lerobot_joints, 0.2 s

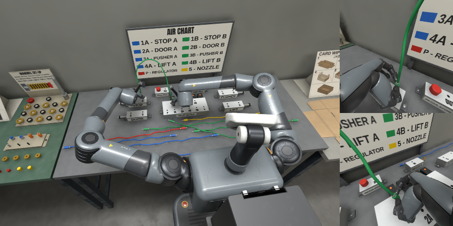R joints 106 31 -88 90 -114 72 -28, 576 132 60, 35 55 -76, 67 -71 -21, 0, tips 13 35 106, 25 56 110, 6 46 63, -14 43 56. L joints 95 95 -104 97 -92 31 -95, 647 322 68, 37 -54 -75, -74 -66 11, 2, tips 17 -33 108, 25 -56 109, 6 -46 63, -14 -43 57. Torso joints 516. Base. Camera -168 231 854, 63 -6 -77, -14 -99 -3
{"right_j1.pos": 106.1, "right_j2.pos": 31.4, "right_j3.pos": -87.9, "right_j4.pos": 89.7, "right_j5.pos": -114.5, "right_j6.pos": 72.2, "right_j7.pos": -28.3, "right_grip.pos": 0, "right_thumb_x.pos": 13.2, "right_thumb_y.pos": 35.3, "right_thumb_z.pos": 106.3, "right_index_x.pos": 24.7, "right_index_y.pos": 56.3, "right_index_z.pos": 110.0, "right_middle_x.pos": 5.6, "right_middle_y.pos": 45.6, "right_middle_z.pos": 62.9, "right_ring_x.pos": -13.6, "right_ring_y.pos": 43.5, "right_ring_z.pos": 56.0, "left_j1.pos": 95.4, "left_j2.pos": 95.4, "left_j3.pos": -103.5, "left_j4.pos": 96.6, "left_j5.pos": -91.5, "left_j6.pos": 30.5, "left_j7.pos": -95.1, "left_grip.pos": 2, "left_thumb_x.pos": 17.0, "left_thumb_y.pos": -32.9, "left_thumb_z.pos": 108.1, "left_index_x.pos": 24.8, "left_index_y.pos": -56.3, "left_index_z.pos": 109.4, "left_middle_x.pos": 5.6, "left_middle_y.pos": -45.6, "left_middle_z.pos": 62.8, "left_ring_x.pos": -13.6, "left_ring_y.pos": -42.9, "left_ring_z.pos": 56.5, "t1.pos": 516.1, "forward.pos": 0.0, "left.pos": 0.0, "turn_left.pos": 0.0}

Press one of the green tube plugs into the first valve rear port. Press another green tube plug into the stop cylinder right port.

{"right_j1.pos": 105.2, "right_j2.pos": 31.0, "right_j3.pos": -86.9, "right_j4.pos": 87.2, "right_j5.pos": -112.5, "right_j6.pos": 71.3, "right_j7.pos": -30.6, "right_grip.pos": 0, "right_thumb_x.pos": 17.5, "right_thumb_y.pos": 45.4, "right_thumb_z.pos": 101.4, "right_index_x.pos": 23.8, "right_index_y.pos": 45.4, "right_index_z.pos": 103.1, "right_middle_x.pos": 5.6, "right_middle_y.pos": 45.1, "right_middle_z.pos": 62.2, "right_ring_x.pos": -13.6, "right_ring_y.pos": 43.4, "right_ring_z.pos": 56.1, "left_j1.pos": 95.7, "left_j2.pos": 95.7, "left_j3.pos": -103.3, "left_j4.pos": 97.2, "left_j5.pos": -92.0, "left_j6.pos": 31.0, "left_j7.pos": -94.4, "left_grip.pos": 0, "left_thumb_x.pos": 20.1, "left_thumb_y.pos": -45.0, "left_thumb_z.pos": 102.1, "left_index_x.pos": 23.8, "left_index_y.pos": -44.3, "left_index_z.pos": 101.4, "left_middle_x.pos": 5.6, "left_middle_y.pos": -45.6, "left_middle_z.pos": 62.0, "left_ring_x.pos": -13.6, "left_ring_y.pos": -42.8, "left_ring_z.pos": 56.6, "t1.pos": 516.1, "forward.pos": 0.0, "left.pos": 0.0, "turn_left.pos": 0.0}
